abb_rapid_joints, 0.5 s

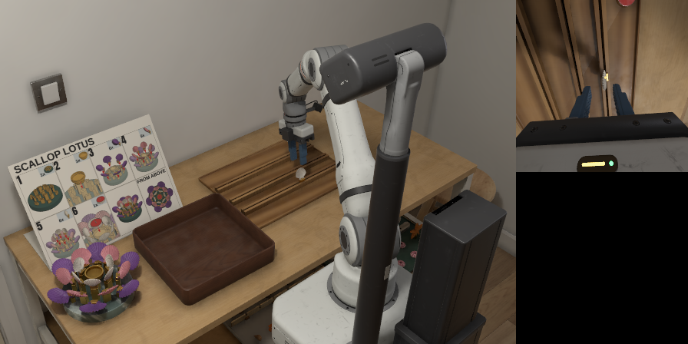R joints 26 45 87 -4 57 68, 569 -268 97, -17 1 -99, -99 2 17, 34. Torso joints 512. Base. Camera -575 844 1205, 62 -52 -59, -64 -77 0
MoveAbsJ [26.3,45.1,87.0,-4.5,56.8,67.5], vmax, fine, tool0;
g_MoveTo 34.4;
Set_torso [512.0];
Set_base [0.0,0.0,0.0];

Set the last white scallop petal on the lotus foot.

MoveAbsJ [26.2,46.1,88.0,-5.2,54.7,68.2], vmax, fine, tool0;
g_MoveTo 22.4;
Set_base [-0.2,0.0,0.0];
